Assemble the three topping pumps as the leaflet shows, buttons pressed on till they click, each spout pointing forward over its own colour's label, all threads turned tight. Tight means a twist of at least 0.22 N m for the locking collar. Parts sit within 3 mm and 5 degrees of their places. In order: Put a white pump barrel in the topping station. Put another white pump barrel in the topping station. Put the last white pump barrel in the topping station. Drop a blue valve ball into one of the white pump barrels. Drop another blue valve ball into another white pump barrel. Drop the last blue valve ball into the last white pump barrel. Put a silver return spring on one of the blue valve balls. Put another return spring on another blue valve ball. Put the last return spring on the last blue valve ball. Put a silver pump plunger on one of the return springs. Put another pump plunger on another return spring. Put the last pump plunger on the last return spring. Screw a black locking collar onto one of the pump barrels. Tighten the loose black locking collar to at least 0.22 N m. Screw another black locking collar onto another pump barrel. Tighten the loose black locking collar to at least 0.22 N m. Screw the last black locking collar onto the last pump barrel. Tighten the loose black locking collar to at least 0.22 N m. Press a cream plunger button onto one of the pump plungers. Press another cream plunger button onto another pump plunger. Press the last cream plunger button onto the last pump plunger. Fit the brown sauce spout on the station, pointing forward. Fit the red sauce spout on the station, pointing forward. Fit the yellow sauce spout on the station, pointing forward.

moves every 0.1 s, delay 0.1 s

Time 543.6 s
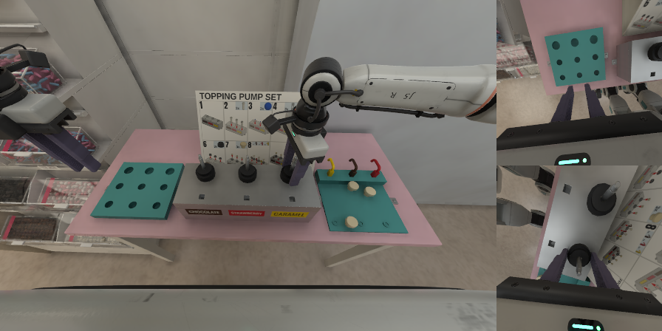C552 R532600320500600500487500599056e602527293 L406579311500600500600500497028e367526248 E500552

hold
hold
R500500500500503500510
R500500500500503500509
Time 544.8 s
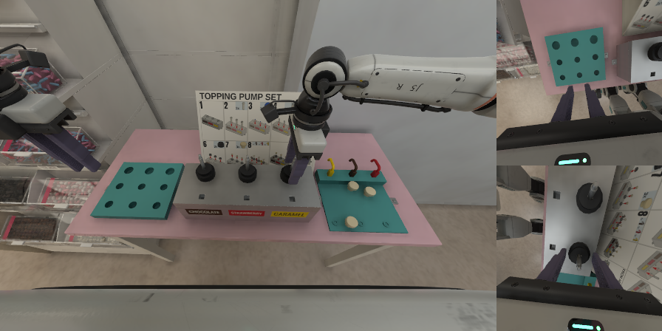C552 R532596320500600500501500600063e602525293 L406579311500600500600500497028e367526248 E500552

R500487500500500500488
R500472500
R500461500
R502457500499498500500
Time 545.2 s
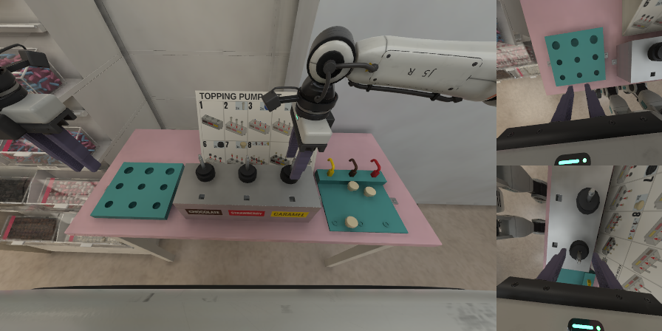C552 R532588320500600500501500600063e602523292 L406579311500600500600500497028e367526248 E500552

R510463500498487499500
R520476500498476499500
R534494500497470499500
R545508500497467499500
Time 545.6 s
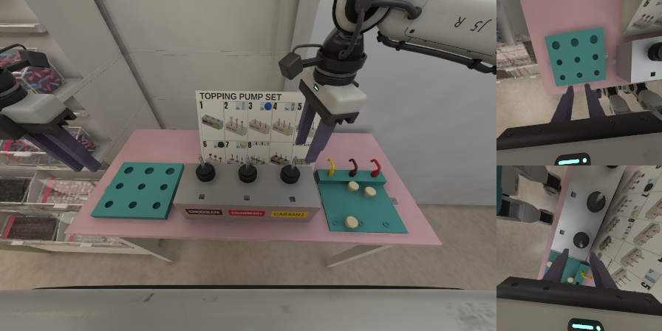C552 R539575321501600498477502597051e604517290 L406579311500600500600500497028e367526248 E500552

R548519500496466499500
R546524500496466499500e526514480
R545527501496466500500e523513480
R544529501496466500500
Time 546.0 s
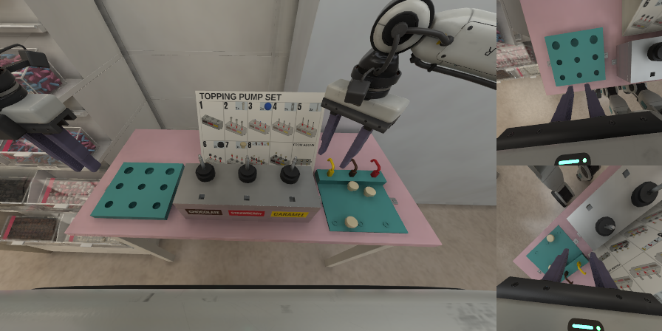C552 R559584320503600494432507573051e615523282 L406579311500600500600500497028e367527248 E500552

R544529500496467500500
R544529500496467501500
R544529500495467501500
R544529500495466502500
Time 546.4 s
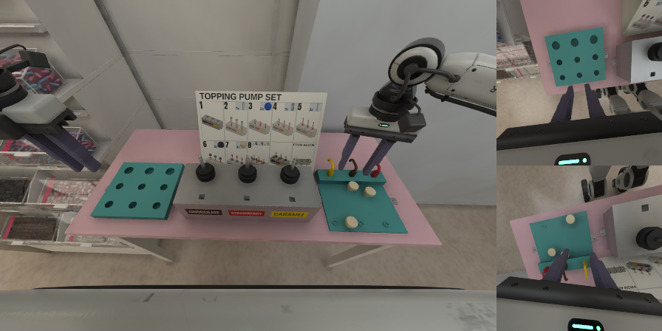C552 R579596320506599489405509530051e624530273 L406579311500600500600500497028e367526248 E500552

R544529501495466502500
R544529501495467502500
R541530501495467503500
R537531500495467503500
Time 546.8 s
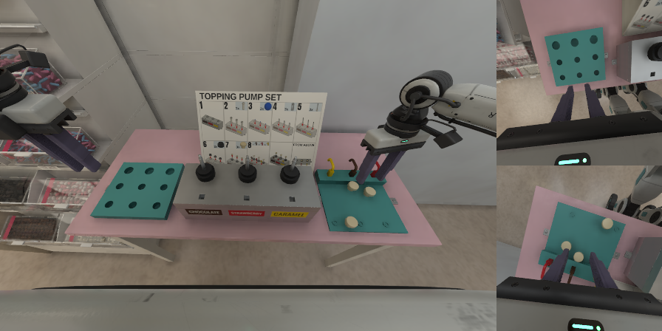C552 R598609321509598485402506480051e628535267 L406579311500600500600500497028e367526248 E500552

R526529500496472503500
R515523500497480502500e499503502
R506512500498490500500
R501503500500497500500
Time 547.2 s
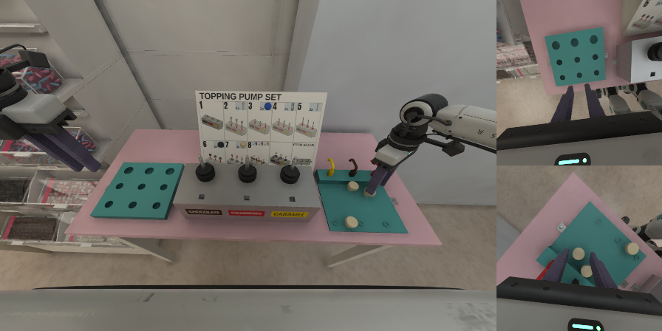C552 R608621320511598482416500446051e629537265 L406579311500600500600500497028e367526248 E500552

hold
hold
R500509500
R500518500
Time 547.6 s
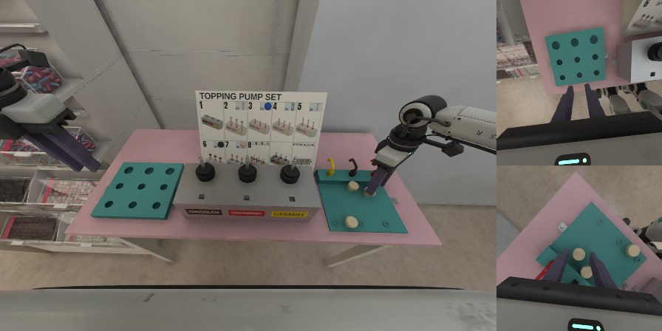C552 R608621321511598483416500445051e629537265 L406579311500600500600500497028e367526248 E500552

R500520500
R499517500
R500509500
R500503500
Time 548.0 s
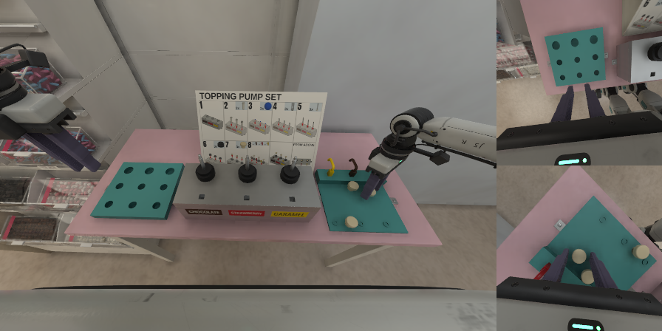C552 R608629320511598483416500445051e628540266 L406579311500600500600500497028e367526248 E500552

hold
hold
R500500500500500500475
hold
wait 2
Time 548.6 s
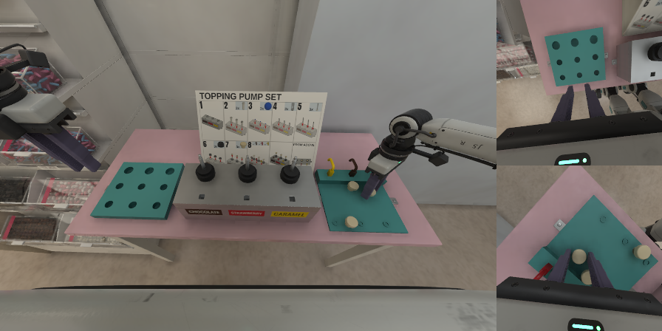C552 R608629320511598483416500445033e628540266 L406579311500600500600500497028e367526248 E500552

hold
hold
R500499500500500500492
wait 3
R500487500
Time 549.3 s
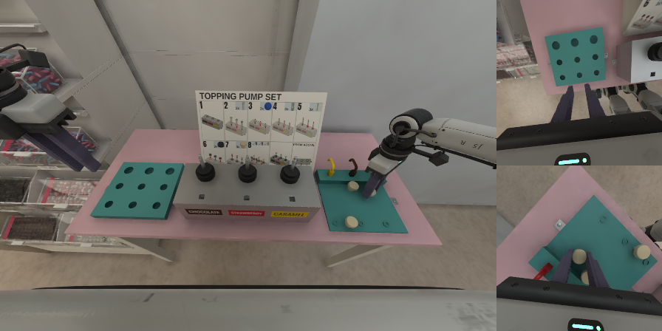C552 R608629320511598483416500445032e628540266 L406579311500600500600500497028e367526248 E500552

R499473500500498500500
R489464501500490502500
R478461501500481504500
R468463501500477504500
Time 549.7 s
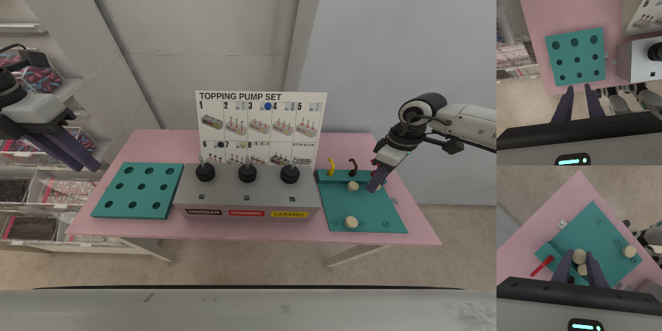C552 R604617321511598485423499437032e629537265 L406579311500600500600500497028e367526248 E500552

R461467500500476504500
R457468500501476504500
R456469501501476504500e490488515
R457469501501477503500e488486517
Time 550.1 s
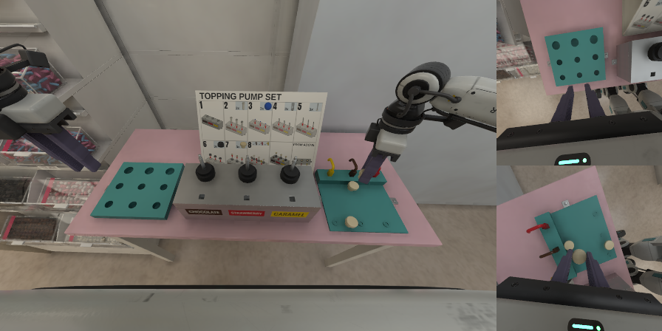C552 R587602321510599490451497413032e627533268 L406579311500600500600500497028e367526248 E500552

R457469501500477503500e486488519
R456470500500476503500e484487519
R456470500501476503500
R457469501502477502500
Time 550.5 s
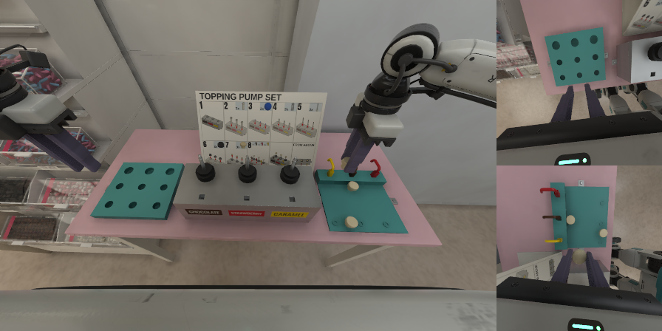C552 R568588321509600495486496401032e621527276 L406579311500600500600500497028e367526248 E500552

R456470501502477502500
R454474501501476502500
R452478501501475502500
R449484501502475501500
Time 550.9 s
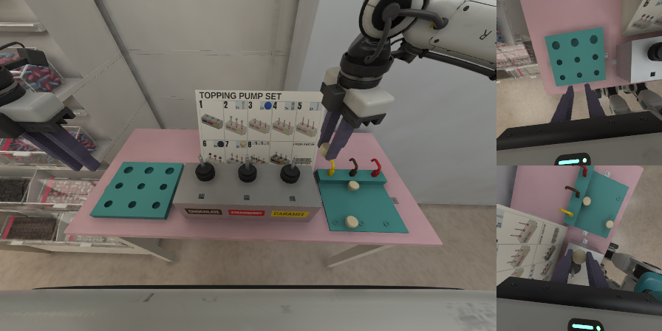C552 R548575322507600500522499402032e611521285 L406578311500600500600500497028e367526248 E500552

R448490500503476501500
R447494501503476500500
R447497501502476500500
R446498501502476500500e458493515
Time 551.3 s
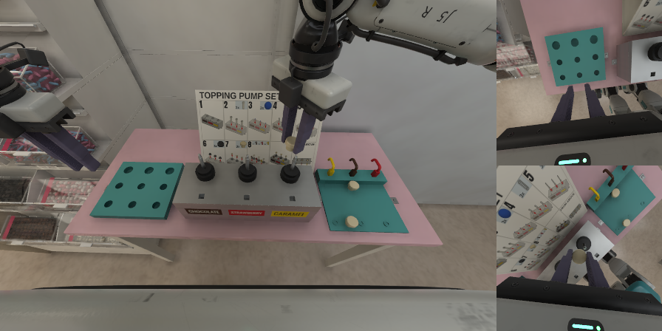C552 R525571322506600506557502418032e594517295 L406578311500600500600500497028e367526248 E500552

R447498501503477500500
R447497500503477500500
R446498500503476499500
R446498501504476499500
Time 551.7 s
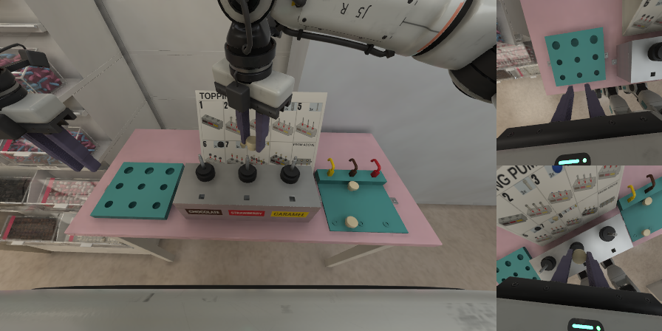C552 R501571322504599511582503443032e574515301 L406579311500600500600500497028e367526248 E500552

R447498501504476498500
R448500501504476498500
R451504501503476498500
R463510501503479498500
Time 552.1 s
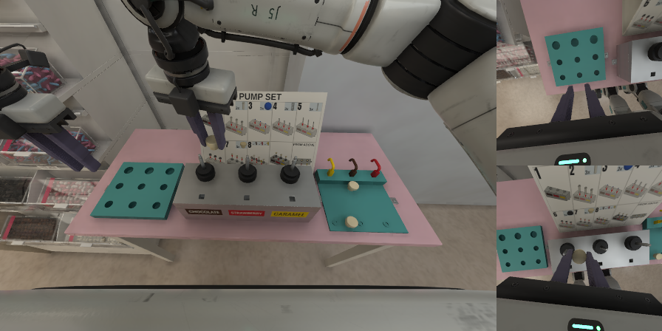C552 R478570323502599517597502477032e553514301 L406579311500600500600500497028e367526248 E500552

R479514501503484498500
R492511502502491499500
R498505501
hold
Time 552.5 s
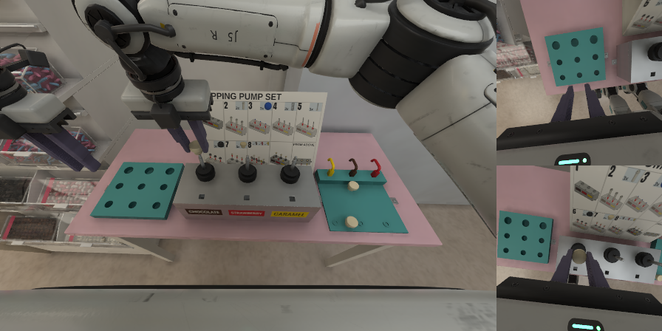C552 R470575323501598520600499497032e543516300 L406579311500600500600500497028e367526248 E500552

hold
hold
R500504500500500501500
R500507500
R501508500
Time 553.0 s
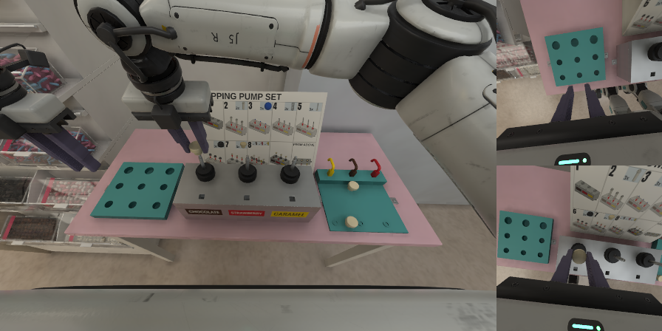C552 R470576323501598520600500497032e543516300 L406579311500600500600500497028e367526248 E500552

R501507500
R500505500
hold
hold
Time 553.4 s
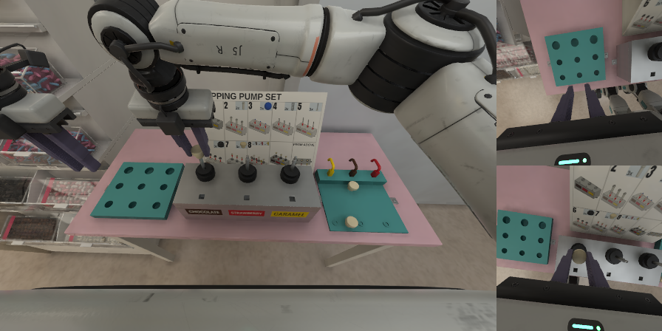C552 R470579323500598520600500497032e544518301 L406579311500600500600500497028e367526248 E500552

hold
R500501500
R500503500
R500504500
R500505500
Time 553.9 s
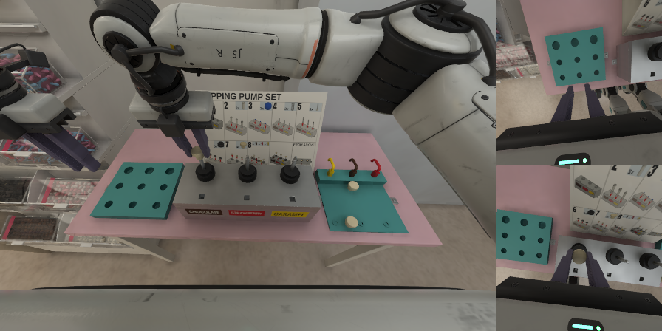C552 R470580323500598520600500497032e544518301 L406579311500600500600500497028e367526248 E500552

R500505500
R500506500
R500508500
R500510500
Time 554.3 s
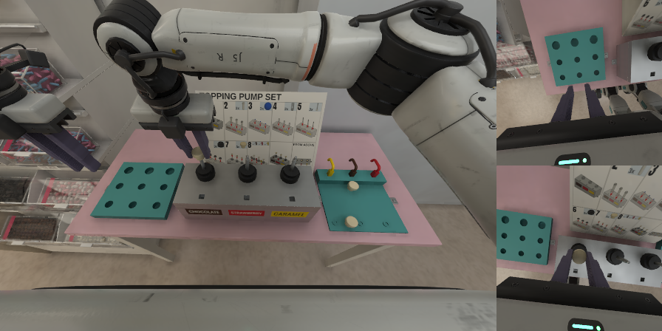C552 R470580323500598521600500497032e544519301 L406579311500600500600500497028e367526248 E500552

R500500501
hold
hold
R500500499
hold
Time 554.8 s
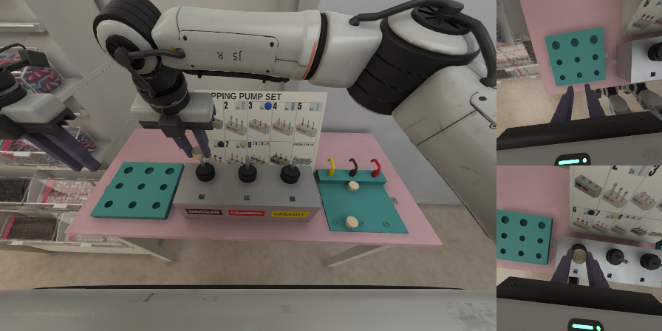C552 R470580323500598520600500497032e544519301 L406579311500600500600500497028e367526248 E500552

hold
R500501500500500500516
hold
hold
hold
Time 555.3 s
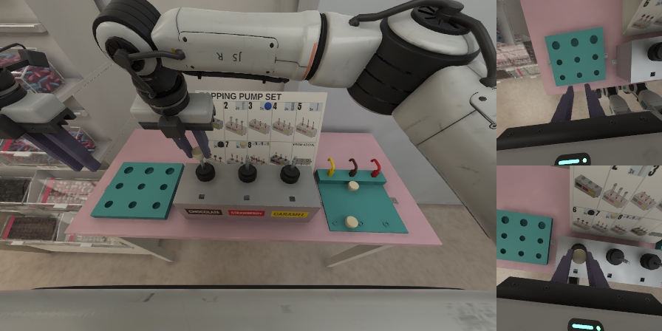C552 R470580323500598521600500497032e544519301 L406579311500600500600500497028e367526248 E500552

R500500500
hold
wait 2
R500485500
R502472500
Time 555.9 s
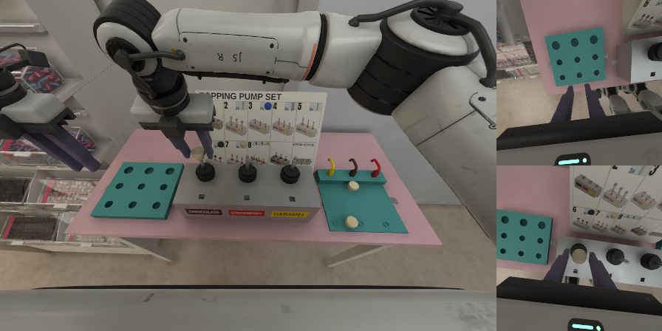C552 R470580323501598520600500497048e544519301 L406579311500600500600500497028e367526248 E500552

R514471500
R528479501
R542490502
R550499502
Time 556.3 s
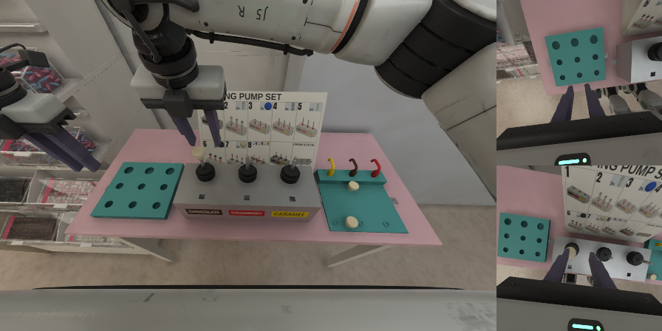C552 R478569323500598521600501497048e550513301 L406579311500600500600500497028e367526248 E500552

R554504502
R555505502499500499500
R555506502
R555506502
